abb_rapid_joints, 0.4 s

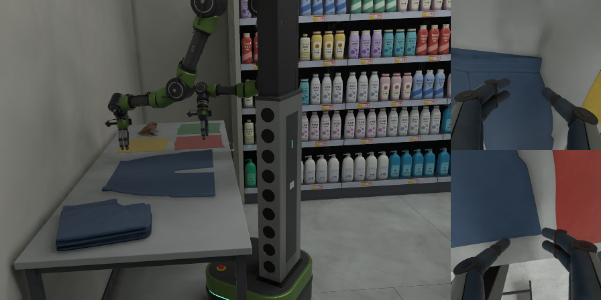R joints -19 -9 98 39 -97 80, 350 -58 902, 0 -1 -100, 51 -86 1, 51, tips 0 -34 146, 12 34 147, -12 34 146. L joints 12 19 65 39 -70 105, 605 263 904, -1 0 -100, 59 -81 0, 50, tips 0 34 146, 12 -33 147, -12 -33 147. Torso joints 803. Base. Camera -862 1609 1452, 52 -80 -30, -85 -53 -4
T_ROB_R: MoveAbsJ [-18.7,-8.8,98.1,38.9,-97.3,80.3], vmax, fine, tool0;
T_ROB_R: g_MoveTo 50.9;
T_ROB_R: Set_thumb [0.0,-34.5,145.5];
T_ROB_R: Set_index [11.5,33.5,146.8];
T_ROB_R: Set_middle [-11.5,33.6,146.4];
T_ROB_L: MoveAbsJ [11.7,18.7,65.2,38.6,-70.0,105.3], vmax, fine, tool0;
T_ROB_L: g_MoveTo 50.5;
T_ROB_L: Set_thumb [0.0,34.1,145.5];
T_ROB_L: Set_index [11.5,-33.5,146.6];
T_ROB_L: Set_middle [-11.5,-33.5,146.6];
Set_torso [803.1];
Set_base [0.0,0.0,0.0];

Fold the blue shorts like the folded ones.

T_ROB_R: MoveAbsJ [-18.4,-8.0,94.3,38.5,-96.0,77.3], vmax, fine, tool0;
T_ROB_R: g_MoveTo 51.1;
T_ROB_R: Set_thumb [0.0,-34.5,146.1];
T_ROB_R: Set_index [11.5,33.4,146.6];
T_ROB_R: Set_middle [-11.5,33.4,146.5];
T_ROB_L: MoveAbsJ [11.2,20.1,60.0,39.4,-66.8,103.1], vmax, fine, tool0;
T_ROB_L: Set_thumb [0.0,34.2,145.5];
T_ROB_L: Set_index [11.5,-33.7,146.6];
T_ROB_L: Set_middle [-11.5,-33.7,146.6];
Set_base [-0.2,0.0,0.0];
